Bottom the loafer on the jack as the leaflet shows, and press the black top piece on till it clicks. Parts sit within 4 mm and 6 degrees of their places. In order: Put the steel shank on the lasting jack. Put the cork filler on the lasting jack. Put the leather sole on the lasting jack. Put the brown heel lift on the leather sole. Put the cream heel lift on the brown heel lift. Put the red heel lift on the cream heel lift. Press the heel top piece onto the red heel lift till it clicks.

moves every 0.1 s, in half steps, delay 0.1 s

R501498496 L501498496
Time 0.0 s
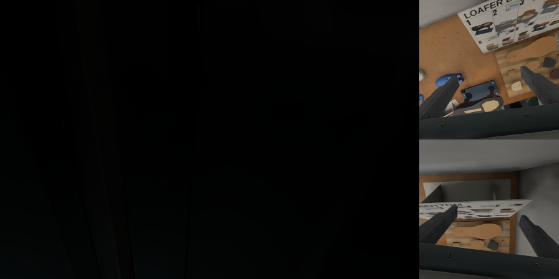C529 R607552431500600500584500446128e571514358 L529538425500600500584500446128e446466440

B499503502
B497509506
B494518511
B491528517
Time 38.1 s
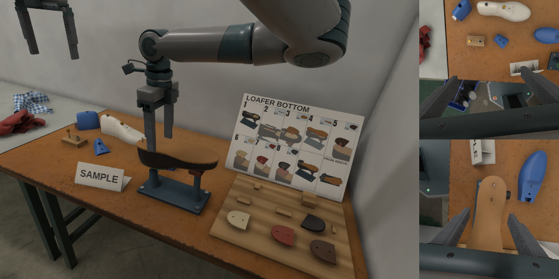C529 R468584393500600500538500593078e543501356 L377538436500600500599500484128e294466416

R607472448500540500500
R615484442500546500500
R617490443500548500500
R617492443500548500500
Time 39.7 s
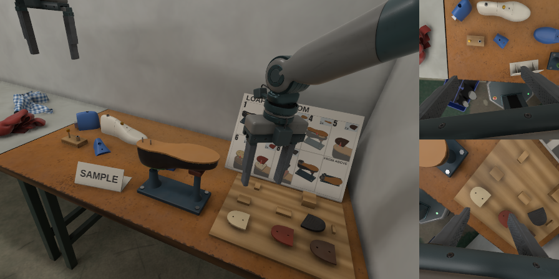C529 R538590359499600500599501517078e567472297 L377538436500600500599500484128e294466416

R605552448500548500500
R607550448500548500500
R607550448501548498500
R605552450501544498500
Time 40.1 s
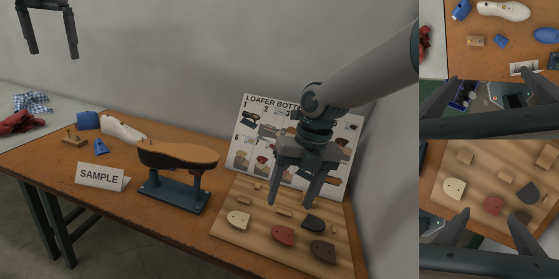C529 R556599351499600500599501490078e567470293 L377538436500600500599500484128e294466416

R600552451501540498500
R588554458501530498500
R572554464501520498500e497528518
R548550476e497532526
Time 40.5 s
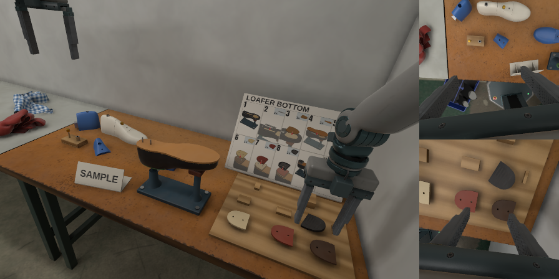C529 R572608343499600500595501467078e567472293 L377538436500600500599500484128e294466416

R526540486e497528526
R510526494e497522518
hold
hold
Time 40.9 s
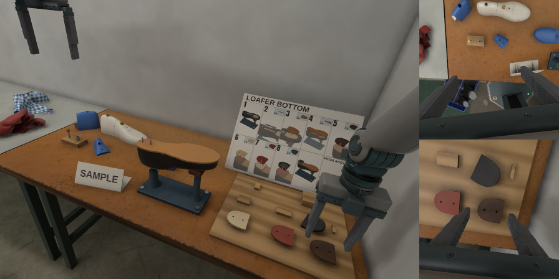C529 R578615341499600500593501463078e567476296 L377538436500600500599500484128e294466416

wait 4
R496496499
hold
hold
hold
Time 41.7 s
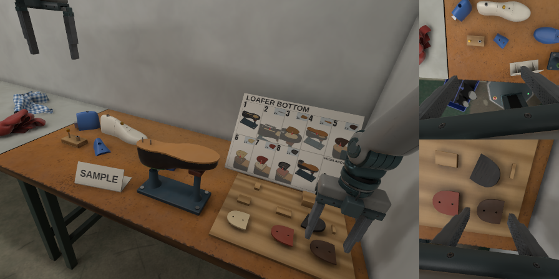C529 R578616341500600500593500464078e566476296 L377538436500600500599500484128e294466416

hold
R499514498500502500492
R499530498
R499540498
R499536498
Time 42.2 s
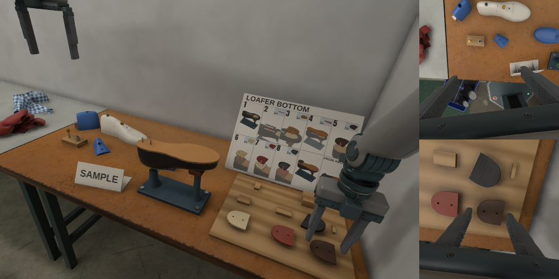C529 R578619340500600500593500463070e566478297 L377538436500600500599500484128e294466416

R498526499
R499516498
hold
hold
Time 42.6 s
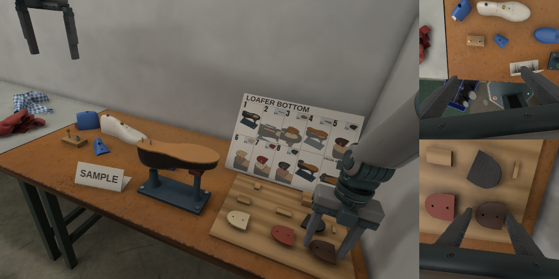C529 R578623340500600500593500463070e565482299 L377538436500600500599500484128e294466416

hold
R498498499500498500485
hold
hold
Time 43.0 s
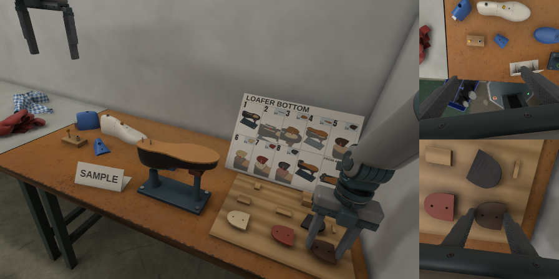C529 R578624340500600500593500463059e565482300 L377538436500600500599500484128e294466416

hold
R498498499501500498495
hold
hold
hold
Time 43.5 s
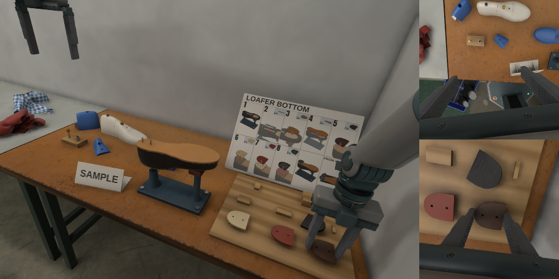C529 R578624341500600500593500463059e565482300 L377538436500600500599500484128e294466416

hold
R494474500
R484452504
R461428514
R432420527
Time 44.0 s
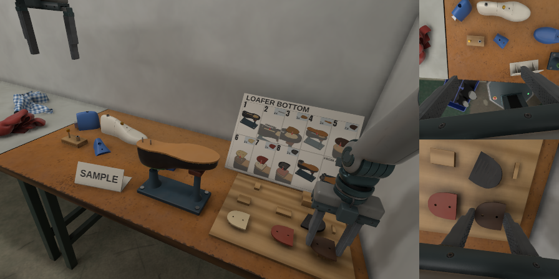C529 R577620341501600500593500463059e566480299 L377538436500600500599500484128e294466416

R408416539
R394418546
R389420549
R387422548
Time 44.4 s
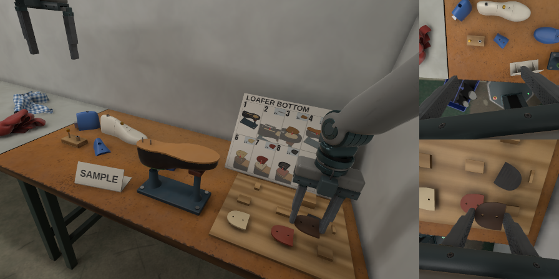C529 R564607347501600500593499463059e567473295 L377538436500600500599500484128e294466416

R387424550
R387424548
R389422551
R387422548
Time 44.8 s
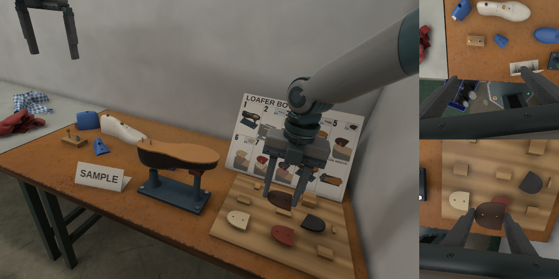C529 R546595356501600500593499463059e567471295 L377538436500600500599500484128e294466416

R385426550
R382430551
R380438552e494534567
R378446554
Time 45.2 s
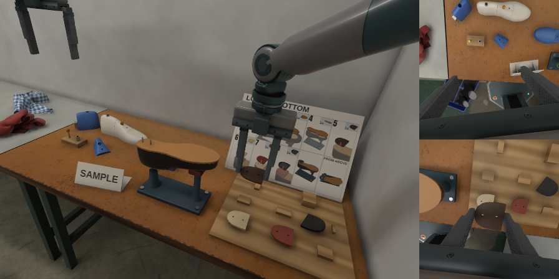C529 R528583364501600500593500463059e567473300 L377538436500600500599500484128e294466416

R375460555
R373470557
R370482558
R368490557
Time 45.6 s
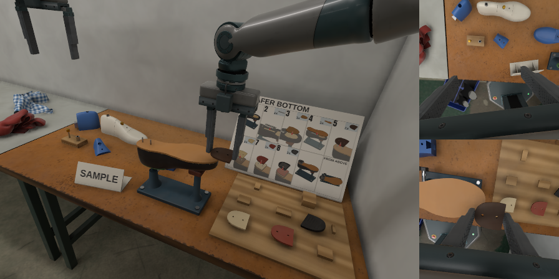C529 R508577373500600500593500463059e565481314 L377538436500600500599500484128e294466416

R368498557e446570628
R366502557
R366506557
R366506557
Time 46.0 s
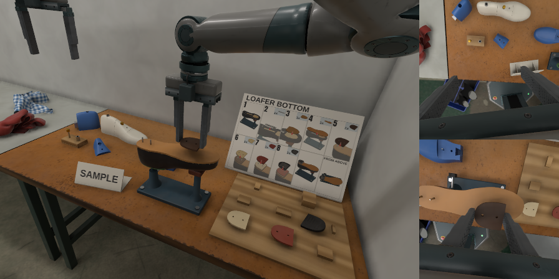C529 R487577383500600500593500463059e557492333 L377538436500600500599500484128e294466416

R371506556
R375506555
R389508549e414542595
R406512541e425532577
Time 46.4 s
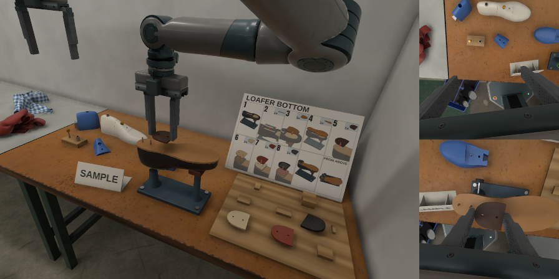C529 R467578392501600500593499463059e544503352 L377538436500600500599500484128e294466416

R432518527
R456520517
R478516506
hold
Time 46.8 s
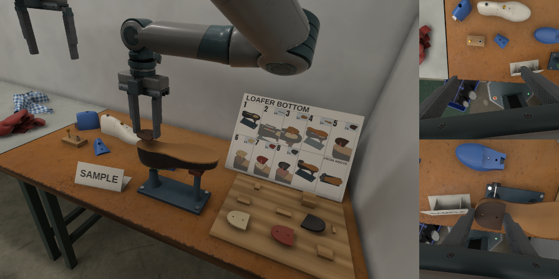C529 R456581397501600500593499463059e533508363 L377538436500600500599500484128e294466416

hold
R501500498
hold
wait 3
R503498497
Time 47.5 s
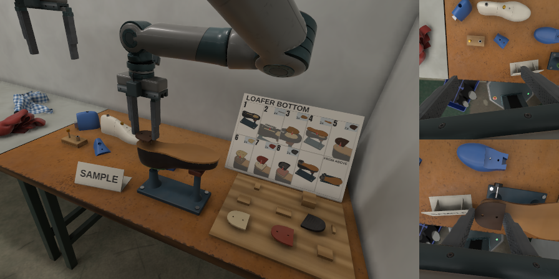C529 R455582398500600500593500463059e532509363 L377538436500600500599500484128e294466416

hold
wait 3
R499500498
R499502496
R499506496
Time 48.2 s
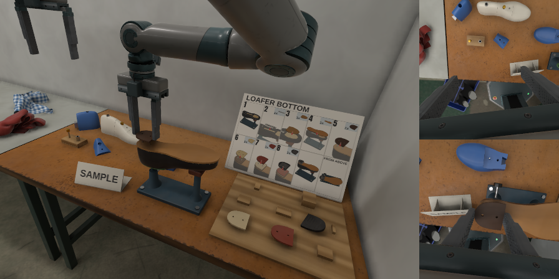C529 R455582397500600500593500463059e532508363 L377538436500600500599500484128e294466416

R499510496
R499512498
R499514498
R501514498
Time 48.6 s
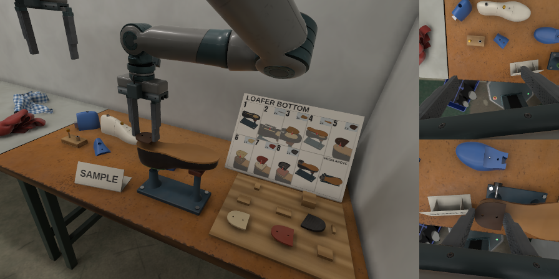C529 R455584397500600500593500463059e532509362 L377538436500600500599500484128e294466416

R501514498
R501512498
R499512498
R499510498
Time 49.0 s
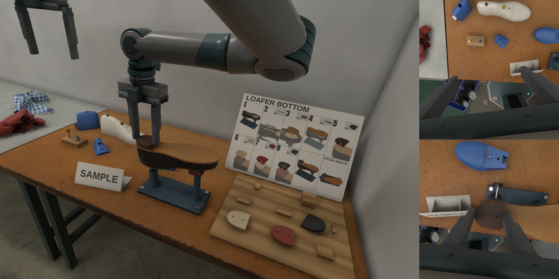C529 R455586397500600500593500463059e532510362 L377538436500600500599500484128e294466416

R501508498
R501504498500500500510
R501502498500500500509
hold
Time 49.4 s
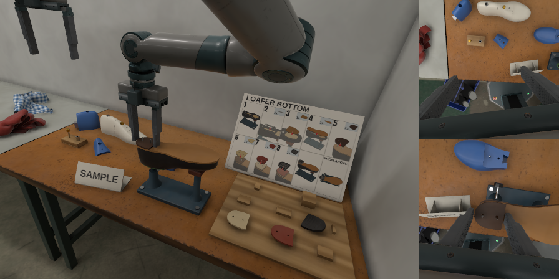C529 R455588397500600500593500463069e532511361 L377538436500600500599500484128e294466416

hold
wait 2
R501476498
R505456495502496501509
R532444482502484501500
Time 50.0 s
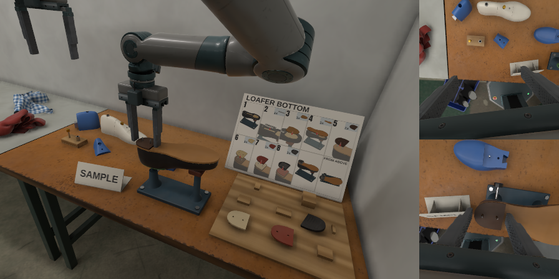C529 R455587397501600500593499463068e532511362 L377538436500600500599500484128e294466416

R566450464500468500500
R597464450500452500500
R616478440500442500500e593430418
R623488436500436500500e592426405
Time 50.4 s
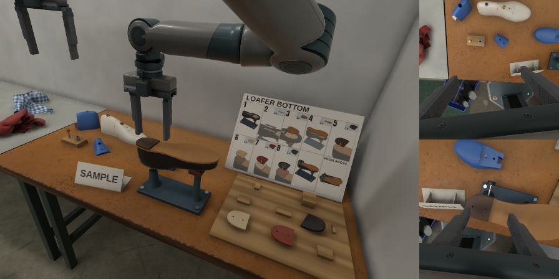C529 R463579393501600501597500477077e540504357 L377538436500600500599500484128e294466416

R625490437498434499500
R625492437498434499500
R623490436498434499500
R625492437500434500500
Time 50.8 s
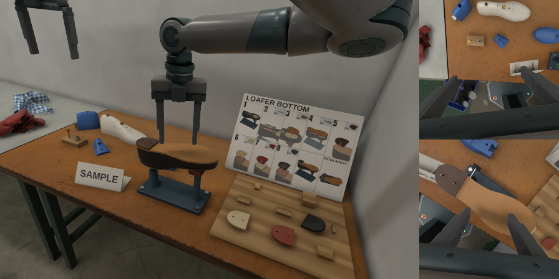C529 R483578383500600501599500513077e555492340 L377538436500600500599500484128e294466416

R623494436500434500500
R625502437500432500500
R623512436498432499500
R616534440501432498500
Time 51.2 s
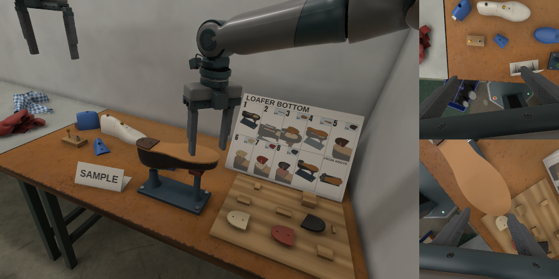C529 R504577373499600501588500548077e564481320 L377538436500600500599500484128e294466416

R606558446501434498500
R585586455501434498500
R565606466501434498500
R546620475500442500500e493532517
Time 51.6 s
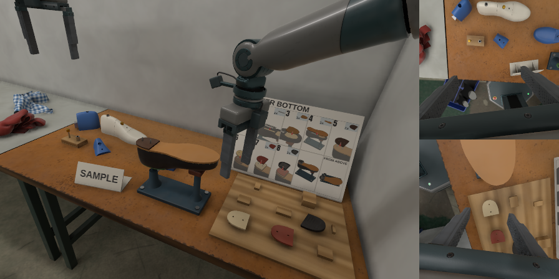C529 R521585365500600500564500577077e567475306 L377538435500600500599500484128e294466416

R534622482501452498500e489544532
R525612486501470498500e489544534
R515596490
R508572492501494498500
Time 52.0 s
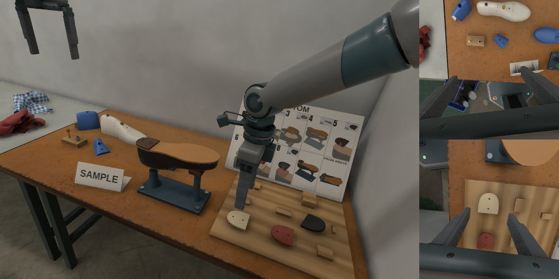C529 R528605361500600500540500592077e565481310 L377538436500600500599500484128e294466416

R504552495
R499530498
hold
hold
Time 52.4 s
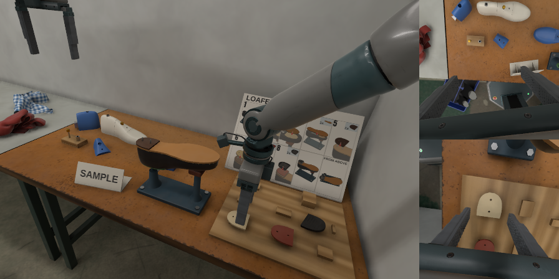C529 R530615360500600500537500593077e564486313 L377538436500600500599500484128e294466416

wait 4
R496496499
hold
hold
hold
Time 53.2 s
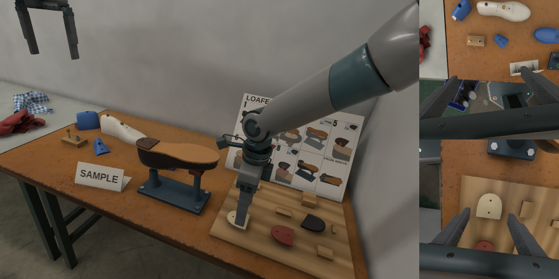C529 R529616361500600500537500593077e564487313 L377538436500600500599500484128e294466416

R499514498500500500491
R499530498
R497540497
R499538498
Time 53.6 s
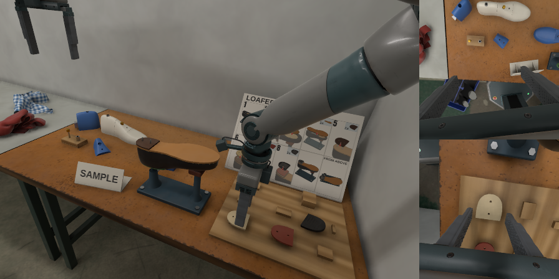C529 R529619361500600500537500593068e563488314 L377538436500600500599500484128e294466416

R498526499
R498516499
R499508498
hold
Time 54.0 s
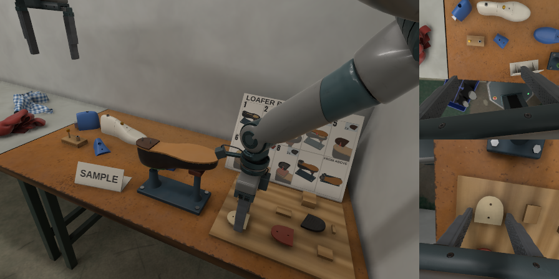C529 R529623361500600500537500593068e562491316 L377538436500600500599500484128e294466416

hold
R498498499500500500485
hold
hold
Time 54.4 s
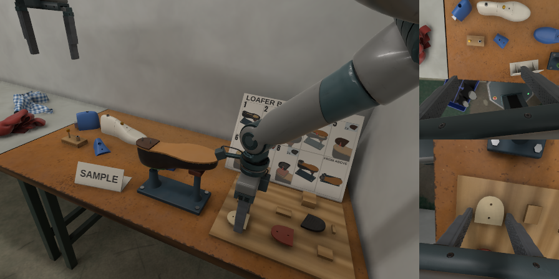C529 R529624360500600500537500593057e562492316 L377538436500600500599500484128e294466416

hold
hold
R499496498502500501494
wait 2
R498498499500500500500
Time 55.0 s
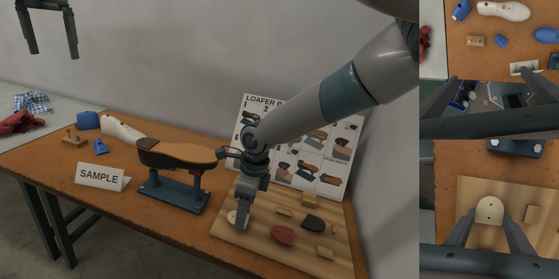C529 R529624361500600500537500593057e562491316 L377538436500600500599500484128e294466416

hold
hold
hold
R497474497
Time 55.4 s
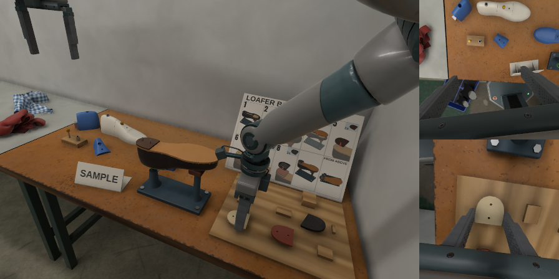C529 R529624361500600500537500593057e562491316 L377538436500600500599500484128e294466416

R497448497
R494412500
R491388502
R489370503
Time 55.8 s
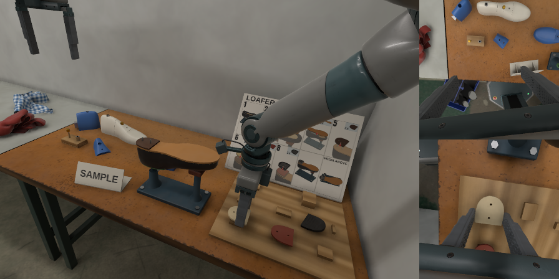C529 R529618361500600500537500593057e563488313 L377538436500600500599500484128e294466416

R487362503
R477360508
R465364513
R444378524
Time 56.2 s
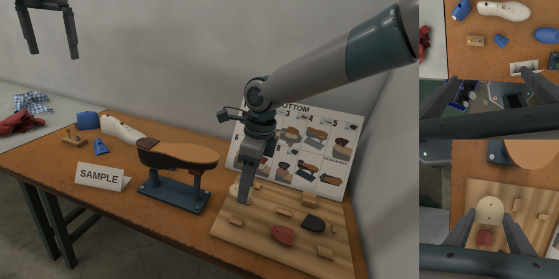C529 R527596362500600501537499593057e566477306 L377538436500600500599500484128e294466416

R422396535e498492537
R400426547e492514575
R383452557
R374478559
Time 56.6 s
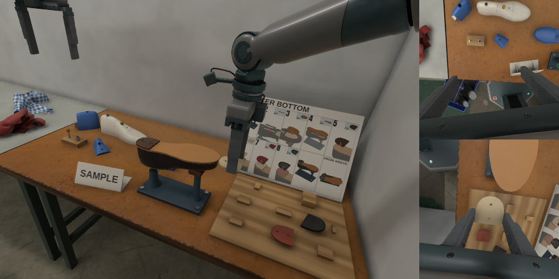C529 R517579367500600501537499593057e567474309 L377538435500600500599500484128e294466416

R372494560
R370502560500498500500
R370504560
R369504562
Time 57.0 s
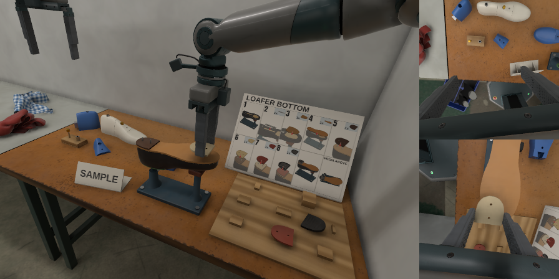C529 R497577377500600500537500593057e562483329 L377538436500600500599500484128e294466416

R369506562e425554631
R372506560e420546625
R378506558
R391506551
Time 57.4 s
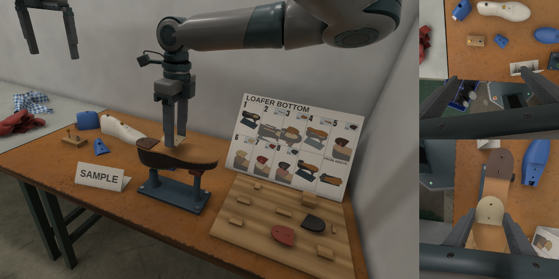C529 R476578387500600500537500593057e550492350 L377538436500600500599500484128e294466416

R407510543
R434516530
R458520518501500502500
R479516507
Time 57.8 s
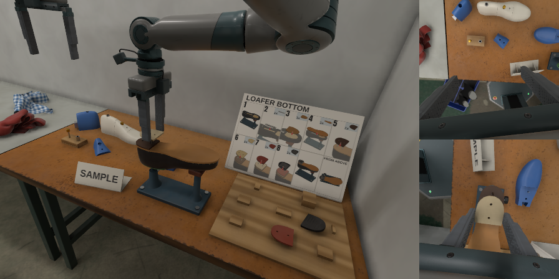C529 R460580395500600500537500593057e538498364 L377538436500600500599500484128e294466416

hold
hold
R499500498
hold
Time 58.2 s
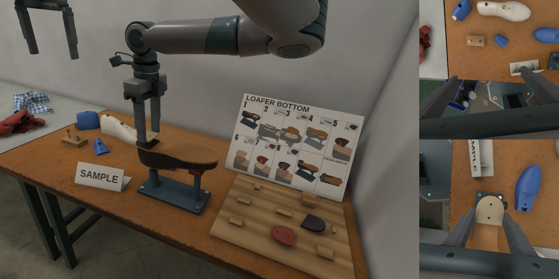C529 R458582396499600500537500593057e536500365 L377538436500600500599500484128e294466416

hold
R499500498
R499504498501500498500
R499506498
R501510498499500498500
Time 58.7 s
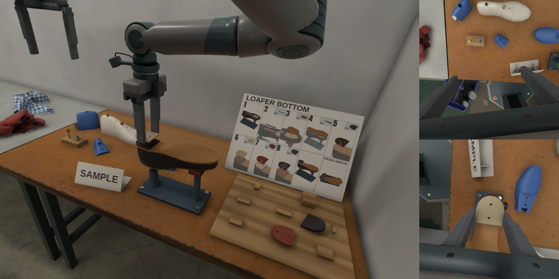C529 R458582396500600500537500593057e536500365 L377538436500600500599500484128e294466416

R501512498
R501514498
R499514498
R499514498
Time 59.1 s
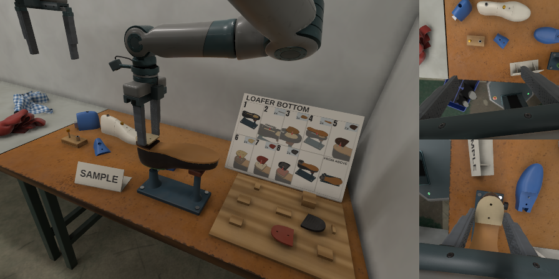C529 R458584396501600499537500593057e535501366 L377538436500600500599500484128e294466416

R499512498
R499508498
R499504498500500500510
R499502498500500500509
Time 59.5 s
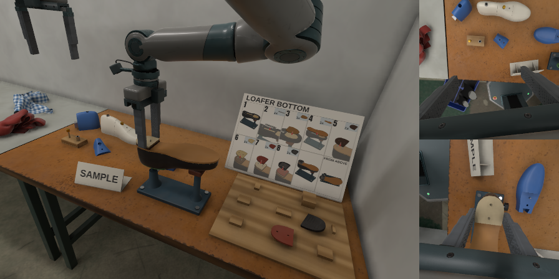C529 R458587396500600500537500593062e535502365 L377538436500600500599500484128e294466416

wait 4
R499498498
hold
hold
hold
R503474497
R510454492500500500509
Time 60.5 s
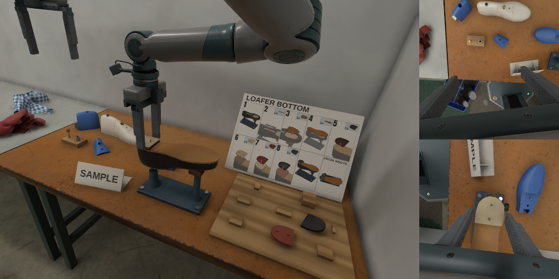C529 R458587396500600499537500593066e535502365 L377538436500600500599500484128e294466416

R543446479
R579458461
R610474445
R626484439e591446394
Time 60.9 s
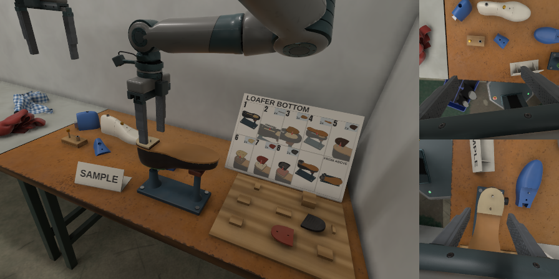C529 R463580394501600500537500593075e540498362 L377538436500600500599500484128e294466416

R633490437
R633492437
R633492437500500500500
R631492436
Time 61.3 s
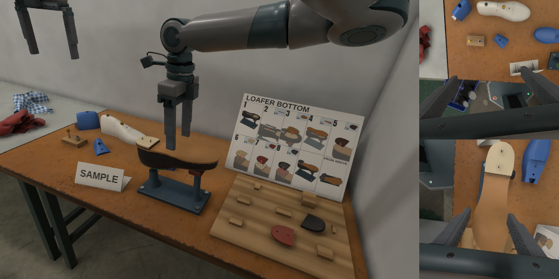C529 R484578384500600500537500593075e555489343 L377538436500600500599500484128e294466416

R633492437
R633492437
R633496437
R631502436
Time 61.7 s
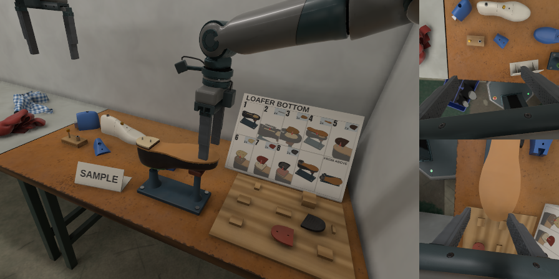C529 R505577374500600500536500593075e564479321 L377538436500600500599500484128e294466416

R629516438
R626530439
R622550442
R615566444
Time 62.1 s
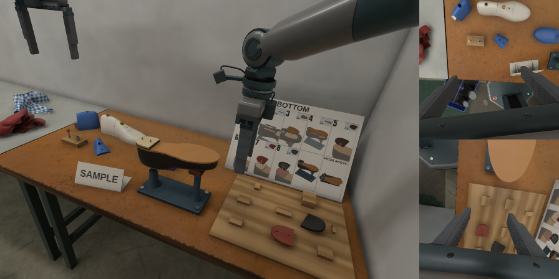C529 R526579364500600500537500593075e567470302 L377538436500600500599500484128e294466416

R605584450
R596596453
R586604457
R579604461
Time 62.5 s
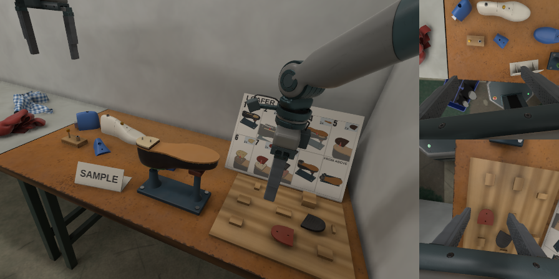C529 R544592356499600499537501593075e567469296 L377538436500600500599500484128e294466416

R565598468e496534530
R551588474
R533570484
R517552490
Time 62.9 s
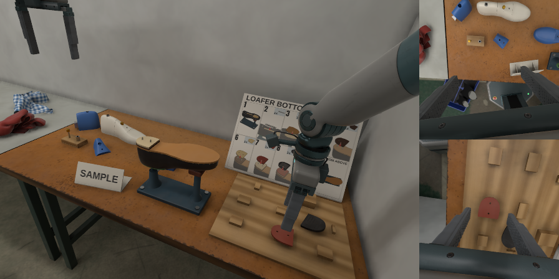C529 R556609351499600499537501593075e567474300 L377538436500600500599500484128e294466416

R505530495
hold
hold
hold
